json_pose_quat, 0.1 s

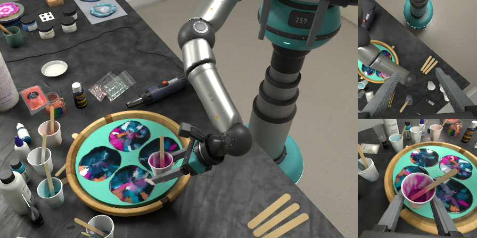R 528 -271 82, 6 -73 -68, -100 -1 -8, 48. L 398 -50 429, 0 0 -100, 0 100 0, 80. Camera 1021 -92 825, -66 -18 -73, -27 96 0
{"right": {"position": [0.528, -0.271, 0.082], "rotation": [0.255, 0.638, -0.657, 0.312], "gripper": 0.048}, "left": {"position": [0.398, -0.050, 0.429], "rotation": [0.000, 0.000, -1.000, 0.000], "gripper": 0.080}}

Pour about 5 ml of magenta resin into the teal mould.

{"right": {"position": [0.534, -0.276, 0.082], "rotation": [0.178, 0.654, -0.668, 0.307], "gripper": 0.047}}
